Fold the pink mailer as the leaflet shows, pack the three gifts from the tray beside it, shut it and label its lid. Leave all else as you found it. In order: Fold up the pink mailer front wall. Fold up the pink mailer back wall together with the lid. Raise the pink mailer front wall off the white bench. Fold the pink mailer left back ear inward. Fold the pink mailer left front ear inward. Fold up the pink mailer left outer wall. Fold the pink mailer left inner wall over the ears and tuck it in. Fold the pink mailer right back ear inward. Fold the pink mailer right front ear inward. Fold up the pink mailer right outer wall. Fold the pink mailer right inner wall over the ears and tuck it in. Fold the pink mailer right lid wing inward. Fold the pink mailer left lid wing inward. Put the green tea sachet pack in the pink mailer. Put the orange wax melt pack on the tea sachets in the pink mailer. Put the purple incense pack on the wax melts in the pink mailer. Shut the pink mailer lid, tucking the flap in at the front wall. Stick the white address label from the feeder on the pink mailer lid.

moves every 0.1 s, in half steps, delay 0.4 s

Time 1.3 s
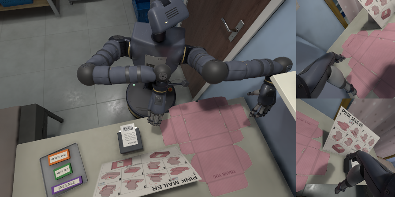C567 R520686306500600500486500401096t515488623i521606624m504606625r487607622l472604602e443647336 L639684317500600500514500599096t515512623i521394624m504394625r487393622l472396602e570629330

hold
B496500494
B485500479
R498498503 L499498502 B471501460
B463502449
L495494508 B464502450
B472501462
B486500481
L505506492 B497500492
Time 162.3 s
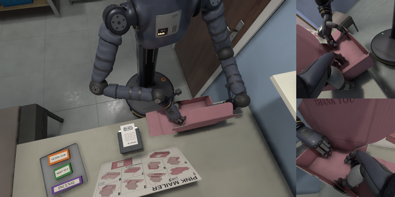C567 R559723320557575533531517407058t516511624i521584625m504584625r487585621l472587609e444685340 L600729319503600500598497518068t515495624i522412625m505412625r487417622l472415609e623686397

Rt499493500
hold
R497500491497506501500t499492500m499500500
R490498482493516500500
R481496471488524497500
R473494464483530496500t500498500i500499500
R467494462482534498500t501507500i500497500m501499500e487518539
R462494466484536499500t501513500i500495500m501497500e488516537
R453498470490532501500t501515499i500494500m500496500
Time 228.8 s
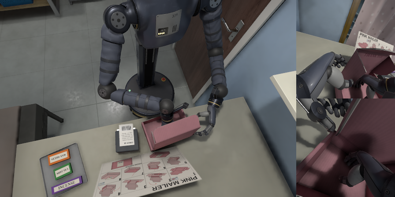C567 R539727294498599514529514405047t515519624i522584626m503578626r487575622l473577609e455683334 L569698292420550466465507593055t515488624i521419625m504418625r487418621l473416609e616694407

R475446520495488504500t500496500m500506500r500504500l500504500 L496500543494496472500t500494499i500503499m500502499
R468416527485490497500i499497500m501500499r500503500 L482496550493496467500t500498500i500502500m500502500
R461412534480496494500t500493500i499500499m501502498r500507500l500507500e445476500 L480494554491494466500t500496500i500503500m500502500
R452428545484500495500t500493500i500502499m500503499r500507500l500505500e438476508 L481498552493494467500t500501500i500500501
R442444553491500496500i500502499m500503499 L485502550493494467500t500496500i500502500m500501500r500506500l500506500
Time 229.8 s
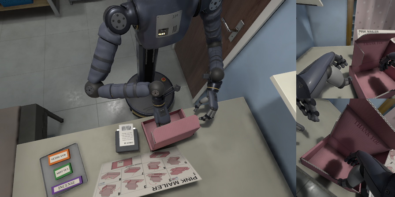C567 R524705305500600501535501406061t515509625i521585625m504585625r487586622l473586609e435675336 L575699311450574456466530589036t515478624i520427625m504426625r488428621l473426609e614698428

R418496450 L516510539488494466500t500492498i500505499m500502499
R433496459 L516510539490494467500t499499500i500501500m500501500
R454496472 L516510539489494469500t500497500i500503500m500502500
R476498485 L517510540487494468500t500502501i500498500e478492560
L517510537487496468500e477490559
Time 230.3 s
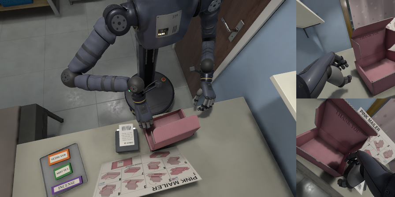C567 R501700300500600500535500406062t515509625i521585625m504586625r487586622l473588609e412658344 L577700322478581446473548583027t516474624i521433625m504431625r488433621l473431609e608699442

L514508530491496473500i500498500
L509506520495496482500
L503504509498498492500m500499500
L501504503499500497500
hold
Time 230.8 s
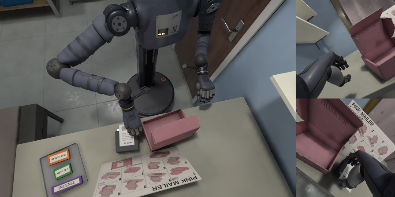C567 R493699295500600501535500406062t515509625i521585625m504586625r487586622l473588609e408652346 L583702333506577437487564576024t515472624i521433625m504434625r488433621l473431609e601697457

hold
hold
hold
R499500502 L499498502
R500498504 L500496504
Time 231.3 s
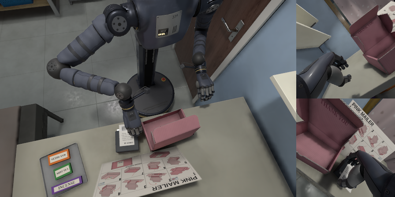C567 R493699295500600500535500406062t515509625i521585625m504586625r487586622l473588609e408652346 L583703334510576436489565575025t515473624i521433625m504433625r488433621l473431609e599697459

R498498506
L499498502
hold
hold
hold
B500500499
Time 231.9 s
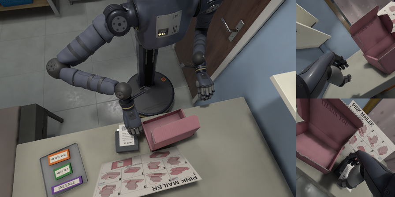C567 R492699296500600500535500406062t515509625i521585625m504586625r487586622l473588609e407652346 L583702335510576436489565575025t515473624i521433625m504433625r488433621l473431609e599696460

B500500495
B500500489
B500500482
R500500500 B500500476
R499500502 B500500470
B500500465
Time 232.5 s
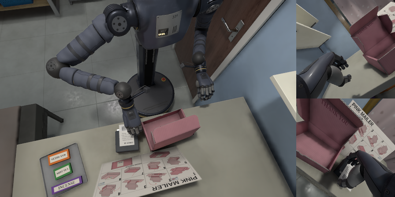C567 R491699296500600500534500406062t515509625i521585625m504586625r487586622l473588609e406652348 L582702334509576436490565575025t515473624i521433625m504433625r488433621l473431609e600696458

B500500459
B500500454
B500500449
L498500499 B500500445
B500500441
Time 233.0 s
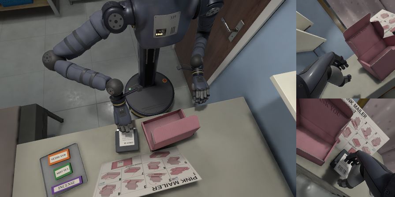C567 R476699300500600500522500403062t515509625i521585625m504586625r487586622l473588609e398652362 L571702327501576435499565576025t515473624i521433625m504433625r488433621l473431609e603696449

R497500501 B500500436
B500500432
B500500428
L499500502 B500500426
B500500423
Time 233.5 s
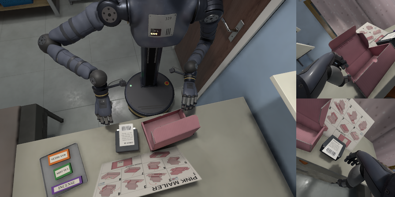C567 R453699311500600500504500400062t515509625i521585625m504586625r487586622l473588609e387652389 L552702319489576436513565575025t515473624i521433625m504433625r488433621l473431609e606697430

B500500420
B500500417
B500500416
B500500415
B500500414
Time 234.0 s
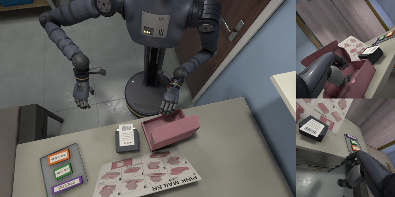C567 R422699336500600500473500404062t515509625i521585625m504586625r487586622l473588609e383651427 L518702314470576443535565567025t515473624i521433625m504433625r488433621l473431609e604697406

B500500413
B500500413
B500500414
B500500415
B500500416
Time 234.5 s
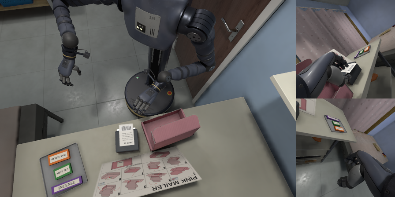C567 R400699368500600500447500415062t515509625i521585625m504586625r487586622l473588609e391651470 L486702319455576454553565555025t515473624i521433625m504433625r488433621l473431609e594697380

B500500417
B500500420
B500500422
B500500425
B500500428
